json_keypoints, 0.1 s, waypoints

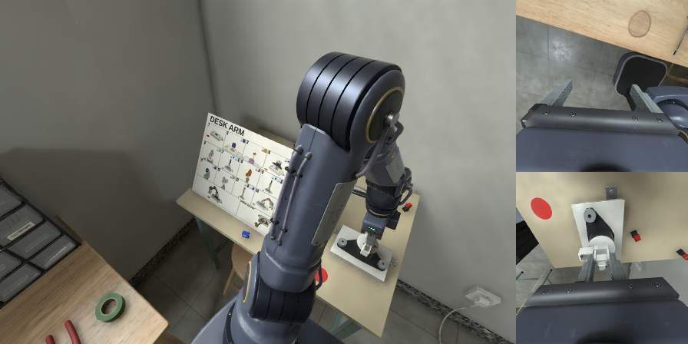R -77 -499 112, -20 0 -98, -1 -100 0, 27. L 190 470 234, 0 0 -100, 17 -99 0, 110. Base. Camera 14 -66 715, 38 -56 -74, -83 -56 0
{"right": {"points": [-52.7, -499.4, 229.1, -76.9, -475.9, 111.6, -77.4, -522.8, 111.7]}, "left": {"points": [189.8, 470.7, 354.4, 200.7, 406.2, 234.6, 179.0, 534.4, 234.2]}, "base": [0.0, 0.0, 0.000]}

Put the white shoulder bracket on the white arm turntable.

{"right": {"points": [-52.5, -499.4, 224.3, -77.0, -489.3, 106.8, -77.2, -509.3, 106.8]}, "left": {"points": [189.7, 470.5, 354.4, 200.5, 406.1, 234.6, 178.9, 534.3, 234.2]}, "base": [0.1, 0.0, 0.000]}
